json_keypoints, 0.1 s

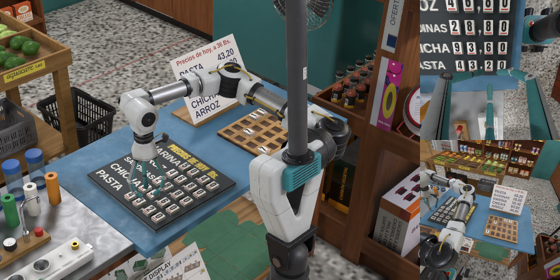R 440 210 111, 0 0 -100, -87 50 0, 38, tips 0 -26 200, 22 13 199, -22 12 199. Base. Camera -830 1106 1383, 60 -56 -57, -67 -74 1
{"arm": {"points": [439.9, 209.2, 230.9, 465.1, 195.1, 110.9, 414.6, 224.0, 111.0], "thumb": [0.0, -25.7, 199.7], "index": [22.2, 12.5, 199.3], "middle": [-22.0, 12.3, 199.4]}, "base": [0.0, 0.0, 0.000]}

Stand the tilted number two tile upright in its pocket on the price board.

{"arm": {"points": [435.2, 213.8, 273.2, 460.0, 199.5, 153.1, 409.7, 228.3, 153.3], "thumb": [0.0, -25.8, 199.6], "index": [22.1, 12.6, 199.7], "middle": [-22.6, 12.2, 199.4]}, "base": [0.0, -0.1, 0.000]}
